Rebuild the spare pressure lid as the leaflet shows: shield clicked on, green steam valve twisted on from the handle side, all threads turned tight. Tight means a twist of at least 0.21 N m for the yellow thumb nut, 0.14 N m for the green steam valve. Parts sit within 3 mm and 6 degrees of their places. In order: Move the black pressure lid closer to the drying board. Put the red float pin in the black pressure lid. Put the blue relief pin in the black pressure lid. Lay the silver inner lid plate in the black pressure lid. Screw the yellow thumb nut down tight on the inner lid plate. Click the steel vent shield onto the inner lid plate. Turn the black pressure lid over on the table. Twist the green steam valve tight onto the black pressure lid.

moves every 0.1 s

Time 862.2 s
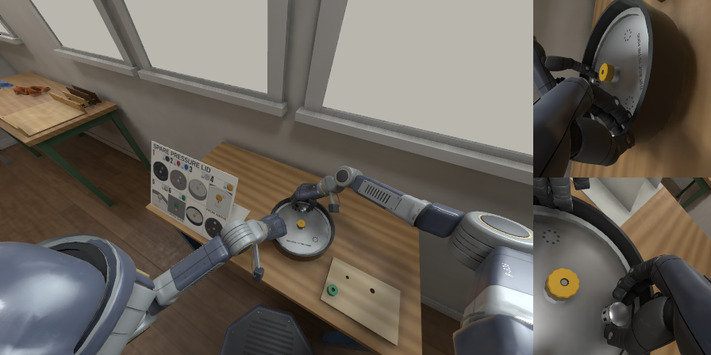C549 R537657351501600500404501529030t515524625i524569625m506569626r490540566l479539559e605583285 L506654324487591540405500469000t515460624i525447625m506448625r490457556l478458551e424630259

Rt500500499i500495500m500494500 Lt504466482i495515493m499517490
Rt500502499i500499500m500499499 Lt503468484i495514494m498516491
Rt501510498i500497499m500496498r500500499l500500499 Lt503468484i495512495m499515491
Rt502522494i499493497m500492496r500500497l500500498 Lt504469485i497515493m499515491
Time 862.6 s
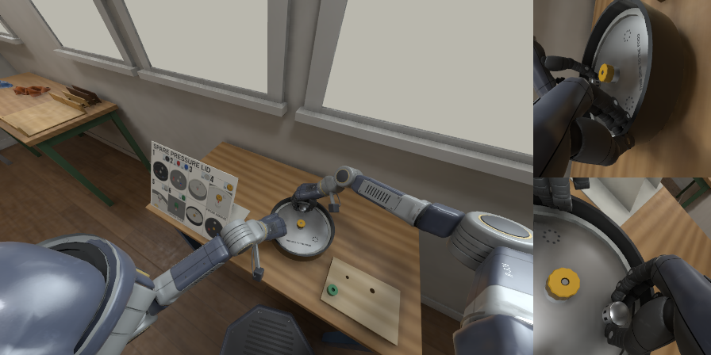C549 R537657351501600500404501529025t515525624i524565625m506565625r490540566l479539559e605583285 L506654324487591540405500469000t515460624i523447625m506448626r490457556l478458551e424630259

Rt503532489i498487496m500487494l500500497 Lt504470485i497514493
Ri498488496m500486494r500500497 Lm500513492
Ri498488496m499485494r500500497l501501497 Lt504470486i498515493m499514492
Rt503529489i498488496 Li497513494
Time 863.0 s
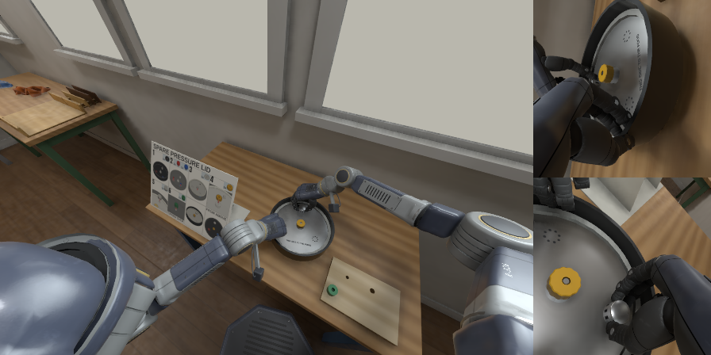C549 R537657351500600500404500529021t515528624i523564624m506564625r491540562l479539556e605583285 L506654323487591540405500469000t515460624i524447625m505448625r490457556l478458551e424630259

R499497498r500500497l501501498 Lt503471486m500513493
R500495498t504529489r500500497l500500498 Li499514493m498515491
R500495499 L500499499i497512495
R499495499r499501497l500500498 L500498499i496511496
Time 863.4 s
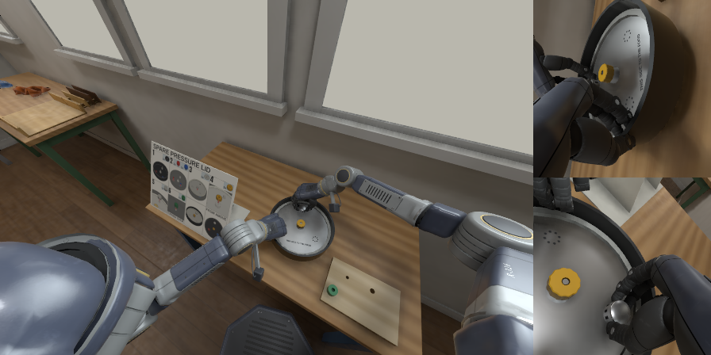C549 R537656350500600500404500529020t515528624i523564624m505564625r491540559l479540553e606583285 L506654323487591540405500469000t516461624i526447625m505449625r490457556l478458551e424630259

Li496510496m500512494
Li496511495m501511494
Rr500501499l500501499
Li496512494m499513492
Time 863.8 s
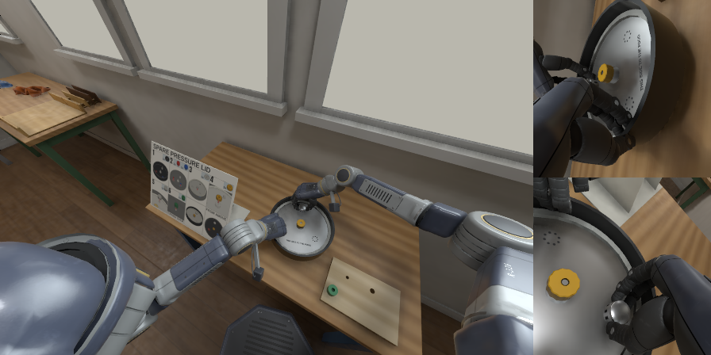C549 R537655350500600500404500529020t514528624i523563624m505564625r490541557l479540552e606583285 L506654323487591540405500469000t516460624i525447625m507448626r490457556l478458551e424630259

Lm497515491
Rr500501499l500501499 Le496497508
Le490493516
Le488491520
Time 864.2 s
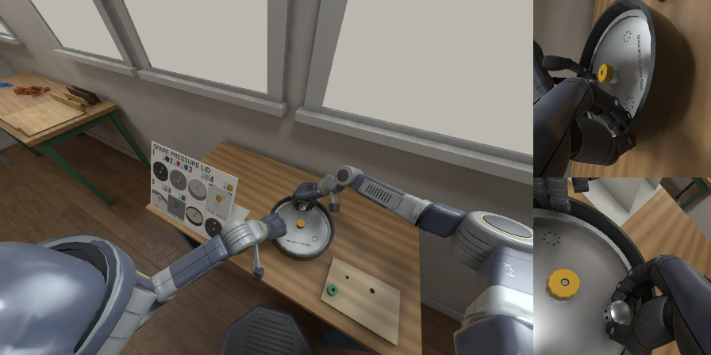C549 R537656350500600500404500529020t514528624i523563624m505564625r490542556l478542551e605583285 L506654323487591540405500469000t516461624i524447625m508449625r490457556l478458551e421628262

Le488491521
Rt502522493i499491498m501489496r500501500 Lt501477490i498509496m498511494e489490522
R500500498t501508498i500497499m500496499r500501500 Lt500492497i499503499m499504498e492492517
R500502498t500499500i500501500m500501500r500499500 L500499498t500501500i500499500m500499500e495494511
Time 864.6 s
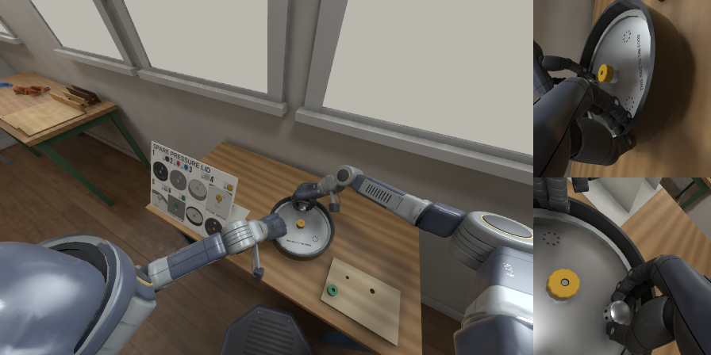C549 R537656350500600500404500529021t514528624i524564625m505564625r490543556l478542551e606583285 L506654323487591540405500469000t516461624i524447625m508448626r490457556l478458551e416624270

R500501498500499500500t500498500i500502500m499502500r500499500 L500500498t500502500i500498500m500498500
R500500498500498500500t500497500i500503500m500503500 Lt500503500i500497500m500497500
R500499499500498500500t500496500i500504500m500503500 Lt500504500i500496500m500496500
R500497499500498500500t501488500i500513501m500512500r500500503l500498504 Lt499511500i500488500m499486499r500502504l500502504
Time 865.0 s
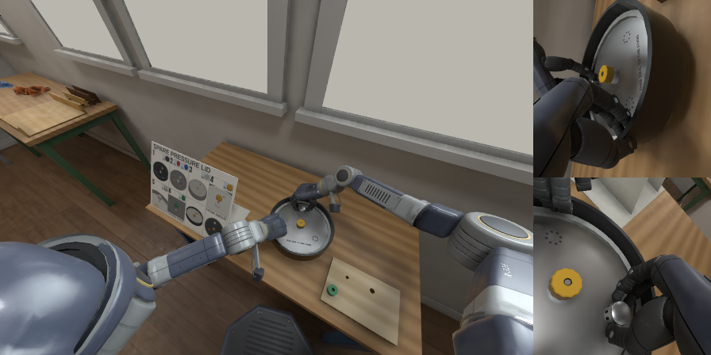C549 R537656351500600500404500527028t514524624i524567625m505568625r490542556l478542551e605584285 L506654323487591540405500469005t516464625i524443625m508445626r490457556l478458551e416623272

R501488499499500500500t501482500i500521501m501519500r500499503l500499503e502492501 Lr500501504l500501503
R503476499498502502500i500517500m501517500r500499507l501498506e506486500 L500498500t499507500r500502507l501502506
R509468498495507505500e511486494 L500489499m499497500
R516465495493512508500l500500503e516490487 L502480499r500500504l500500503
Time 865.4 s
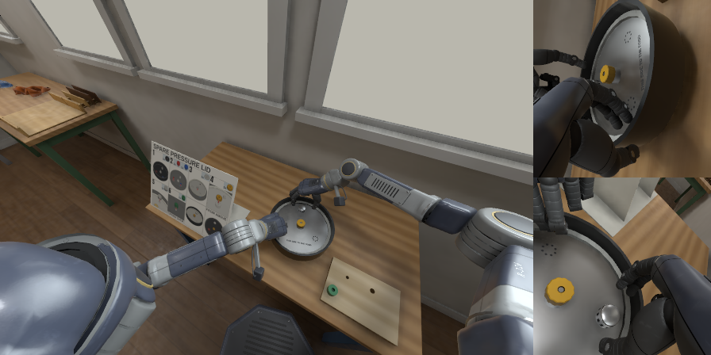C549 R539647350496600496405498531064t515507624i524586625m506586626r490541562l479539556e608579284 L506652323487591540405500469026t515474625i524433625m507432625r490459562l478461556e416624272

R524467492492514510500i500501500r500500502l500500502e520494480 L512478500497504498500r500500502l500500502
R531472491492514511500r500500502l500500502e521498475 L525481501494508497500r500500502
R535478490493514511500e520502472 L537485503492510497500
R537482489494513512500r500500502e519505469 L545490504491511497500r500500502l501500501e536499538
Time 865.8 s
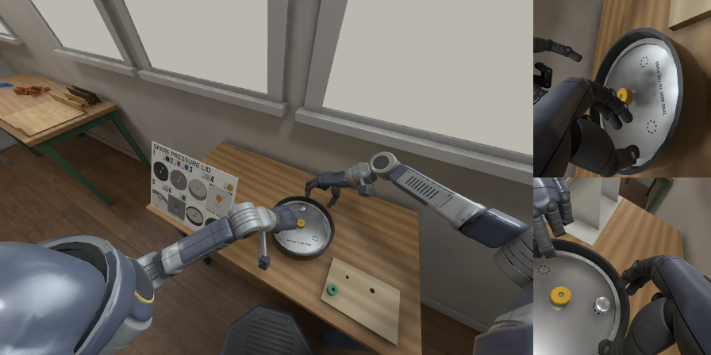C548 R549636347481597488414489549066t515506624i524587625m506587626r490541565l478539559e618577273 L514645324493593535403501477026t515474625i524433625m506433625r490459565l478461558e426626281

R538485488494513512500 L548494504490511496500e533491543
R538486487495514512500 L549496503490511496500
R538488486496514512500 L548496504490512496500
R539491486496513512500e508511467 L548498504490512496500
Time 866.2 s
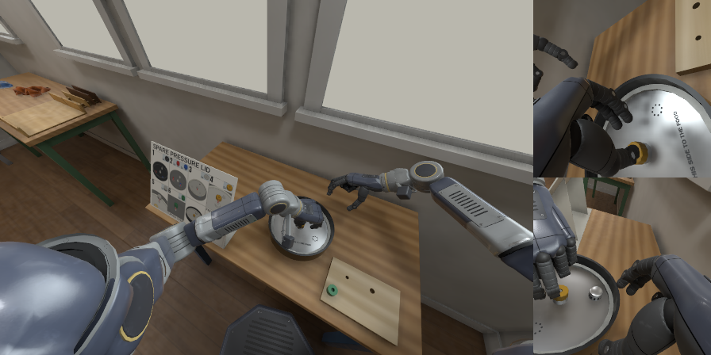C549 R565629342461591486429479567066t515506624i524587625m506587626r490541566l479539559e624581257 L535643326502598520400503494026t515474625i524433625m506433625r490459566l479461559e440619300

R540493486497513513500e505511469 L548501505490511497500
R540495486498514513500e503513469 L547505506491511498500
R540497486499514513500e500515470 L539509505492510498500
R539499486500513513500e497516473 L529512503493507498500
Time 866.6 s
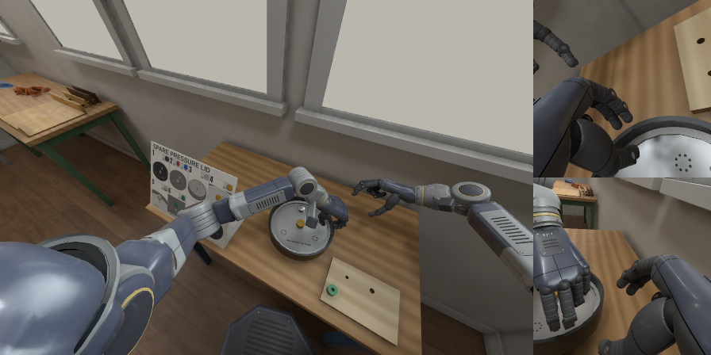C549 R585626336439579495453469583066t515506624i524587625m506587626r490541566l479539559e626587242 L558645328507600502401507512026t515474625i524433625m506433625r490459566l479461559e456611311

R535503486500513512500e495517477 L514508502496504498500
R529507488501511510500e494516482 L502503501
R515506492501506506500
R503502497500502502500
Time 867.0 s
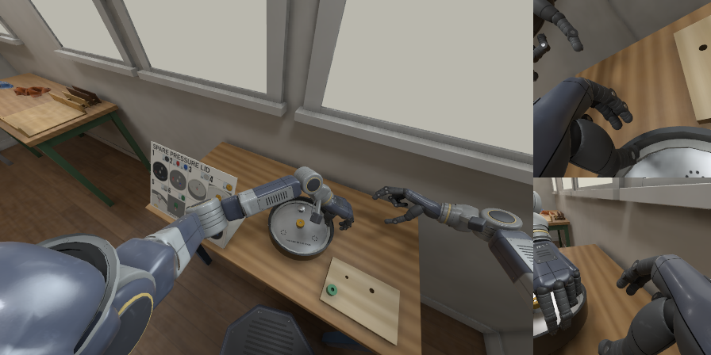C548 R597628332428569506472462588066t515506624i524587625m506587626r490541566l479539559e624594234 L562647328509600498402509516026t515474625i524433625m506433625r490459566l479461559e460610312

hold
R499499500
hold
L499499499
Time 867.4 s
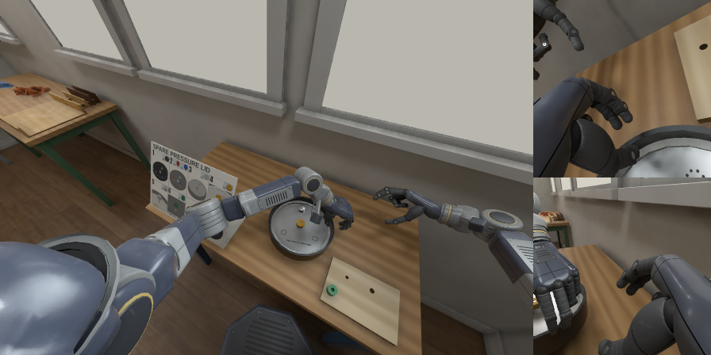C549 R598628332427569506472462588066t515506624i524587625m506587626r490541566l479539559e624594234 L562647328509600498402509516026t515474625i524433625m506433625r490459566l479461559e460610312

L498499499
R497498499 L497499500
hold
hold
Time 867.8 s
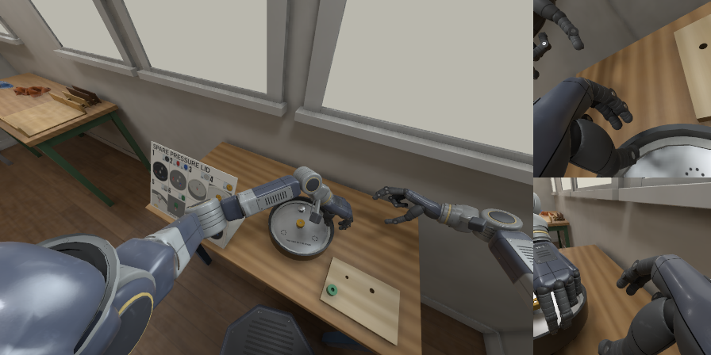C549 R597627332428569506472462588066t515506624i524587625m506587626r490541566l479539559e624594234 L562647329509600498402509516026t515474625i524433625m506433625r490459566l479461559e460610312

hold
L499509497501501501500t500498499i499500500
L500519496501502501500t501490497i499503499m500503499r500500499l500500499
L500518497t500496500i500502501m500502501r500501500l500500501
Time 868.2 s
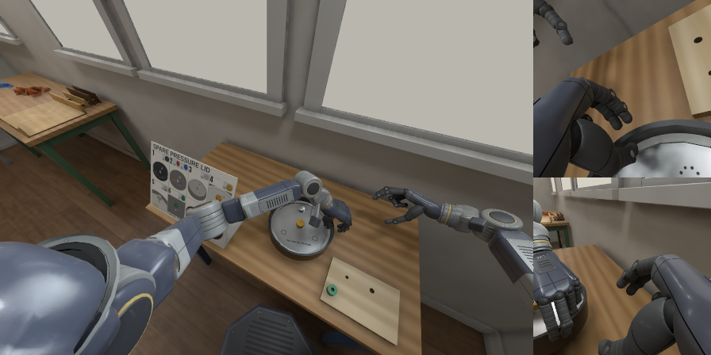C549 R597628332428569506472462588066t515506624i524587625m506587626r490541566l479539559e624594234 L562653328508600499402508517020t516469623i523434625m506434624r490459566l479461559e460611311

L499512499i500503501m500504501
Lt500503501i500499500m500500501l500500501
L498501499t501488497i499507498m500507498r500500498l500500498
Lt499500500i500502500m500501500r500499500l501500500
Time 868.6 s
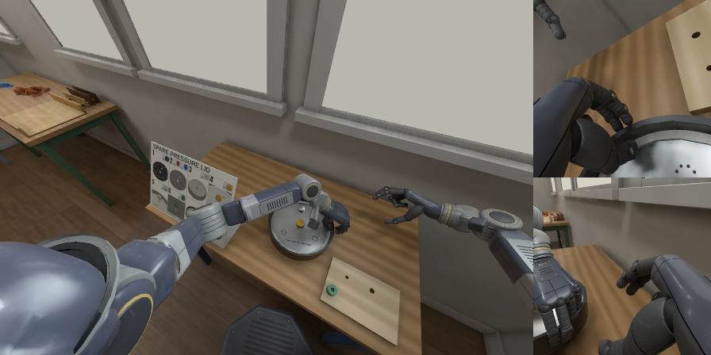C549 R597628332428569506472463588066t515506624i524587625m506587626r490541566l479539559e624594234 L562655328508600499402508517017t516468624i523436625m506436625r490460566l478461560e461612310

Lt499501501
Lt499502502i500500501m500502501r500500501l500500501
Lt500498501i500505500m500505500
L499499499t500495500m500506500
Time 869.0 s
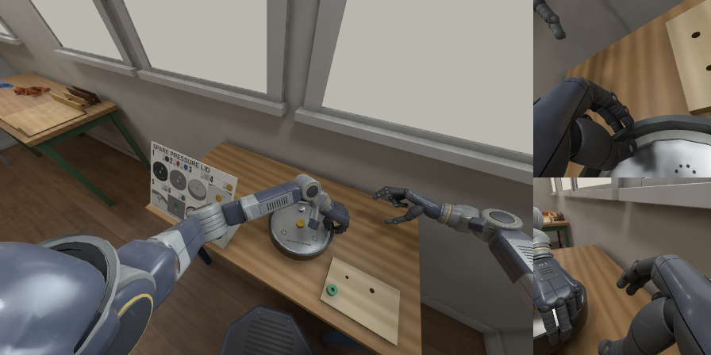C549 R597628332428569506472462588066t515506624i524587625m506587626r490541566l479539559e624594234 L562655328508600499402508517010t515466625i524440626m506441626r490460566l478461560e461612310

Lt500494500i500506500m500506500
Lt500494500i500505500m500505500
Lt500499500i500505500m500506500
Lt500500499i500506499m500502499
